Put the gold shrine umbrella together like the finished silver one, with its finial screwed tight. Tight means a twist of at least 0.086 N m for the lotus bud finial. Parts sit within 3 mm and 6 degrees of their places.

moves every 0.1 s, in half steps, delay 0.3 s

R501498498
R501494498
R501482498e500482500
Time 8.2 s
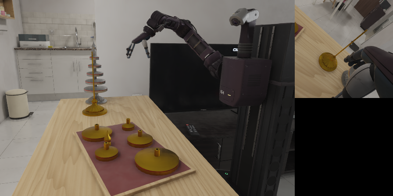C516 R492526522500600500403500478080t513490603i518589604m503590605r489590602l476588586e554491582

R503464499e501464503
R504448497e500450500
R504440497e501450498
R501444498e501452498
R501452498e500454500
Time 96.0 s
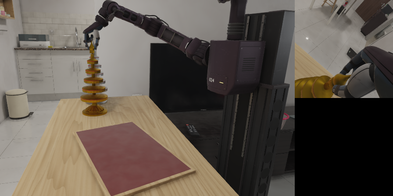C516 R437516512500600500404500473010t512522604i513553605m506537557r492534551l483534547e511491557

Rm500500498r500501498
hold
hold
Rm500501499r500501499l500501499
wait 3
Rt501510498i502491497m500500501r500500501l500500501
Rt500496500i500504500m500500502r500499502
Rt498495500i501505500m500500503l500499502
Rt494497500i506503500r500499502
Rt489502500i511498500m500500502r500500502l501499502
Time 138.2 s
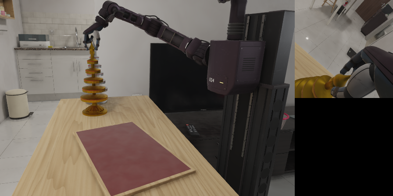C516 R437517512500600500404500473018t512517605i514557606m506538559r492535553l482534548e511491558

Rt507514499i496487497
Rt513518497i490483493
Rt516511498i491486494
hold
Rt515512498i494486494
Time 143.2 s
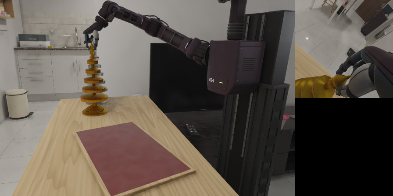C516 R437517512500600500404500473009t506522605i519551606m506538559r492535553l482534548e511491558

Rt503500500i496501500
Rt501497500i497504500
Rt501496500i498505500
Rt497497499i501503499
Rt491499499i507500499
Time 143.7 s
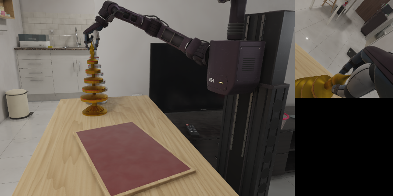C516 R437517512500600500404500473012t513521605i514554606m506538559r492535553l482534548e511491558

Rt486504500i513496500
Rt486507500i512494500
Rt494509500i507492500
Rt504513499i497488497
Rt513517498i492483494
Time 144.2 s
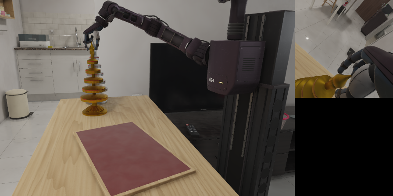C516 R437517512500600500404500473015t503519605i522555605m506538559r492535553l482534548e511491558

Rt514517497i491483493
Rt515511499i492486495
Rt515511498i491486494
Rt515512497i491486493
Rt515514495i494485492
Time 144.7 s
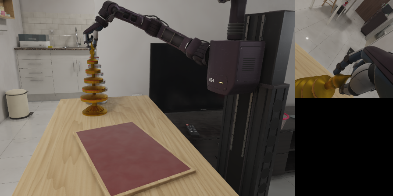C516 R437517512500600500404500473002t501528604i526547605m506538559r492535553l482534548e511491558

Rt514517494
Rt513520493
hold
Ri498481492
hold
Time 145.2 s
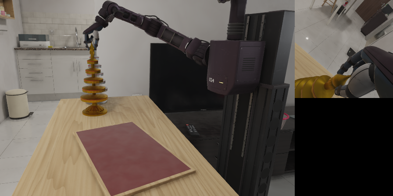C516 R437517512500600500404500473010t508522605i518552606m506538559r492535553l482534548e511491558

Rt504498500i496503500
Rt502495499i499505500
Rt500496499i500505500
Rt494498500i505502500
Rt488502500i511498500
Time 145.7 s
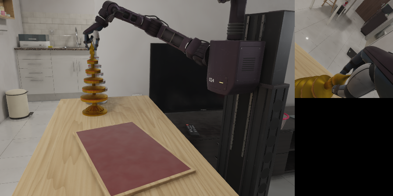C516 R437517512500600500404500473013t512520605i513554605m506538559r492535553l482534548e511491558

Rt485506500i513494500
R503500499t490508500i509492500
Rt500511500i502490499
Rt510516499i494485496
Rt514518497i490482493
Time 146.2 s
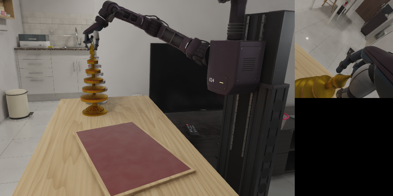C516 R437517512500600500404500473012t500520605i525554606m506538559r492535553l482534548e511491558

Rt516511498i492486494
Rt516511498i495486494
Rt515514496i500487494
Rt513516495i495485492
Rt513516495i494483492
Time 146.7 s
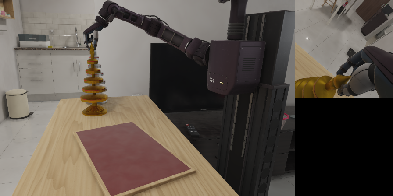C516 R437517512500600500404500473007t503524605i520550606m506538559r492535553l482534548e511491558

Rt513517494i494483492
hold
Rt513519493
hold
Rt506499500i497502500
